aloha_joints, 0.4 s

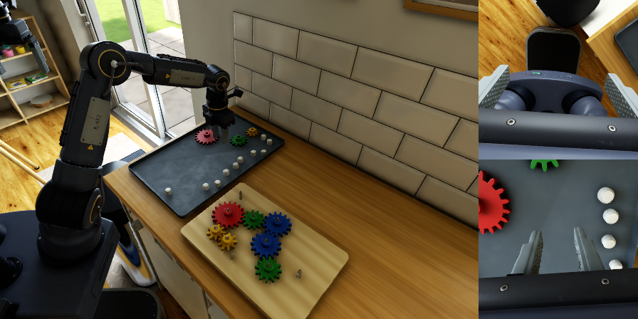R joints 2 36 -57 76 18 66 -9, 427 -538 998, 0 0 -100, -71 -70 0, 36. L joints -49 28 -3 59 -13 108 44, 378 -16 1286, 0 0 -100, 0 -100 0, 110. Torso joints 543. Base. Camera -381 -611 1627, 74 1 -67, -1 -100 -2
[-0.858, 0.482, -0.046, 1.032, -0.228, 1.879, 0.771, 1.00, 0.041, 0.631, -0.999, 1.331, 0.321, 1.157, -0.158, 0.33, 0.543, 0.000, 0.000, 0.000]

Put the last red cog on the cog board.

[-0.858, 0.481, -0.046, 1.035, -0.228, 1.877, 0.773, 1.00, -0.009, 0.803, -0.967, 1.142, 0.389, 1.230, -0.001, 0.33, 0.543, 0.000, 0.000, 0.000]
